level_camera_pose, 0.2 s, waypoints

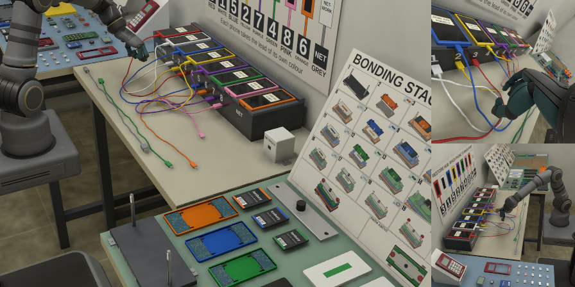R -236 705 1607, 11 98 16, 78 2 -63, 10, tips 15 23 91, 14 56 91, 5 36 62. Base. Camera 802, 1 54 84, 100 -2 0
R441676652511598516578502437010t500500500i500500500m500500500 B500500500

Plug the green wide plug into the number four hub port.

R430682653505598520594502466010m500500499
